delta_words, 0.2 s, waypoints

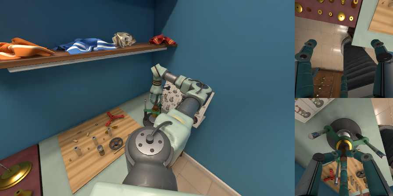R 66 437 630, 0 100 0, -28 0 -96, 12, tips 0 -15 146, 12 6 146, -13 7 146. L -423 308 -20, 0 100 0, 10 0 99, 142, tips 0 82 147, 71 -41 147, -71 -41 147. Base. Head -84 32. Camera 633, 0 53 85, 100 0 0

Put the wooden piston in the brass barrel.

R down 3 near 1 close 12t500508496i488494493m513493493 L right 0 B500500500
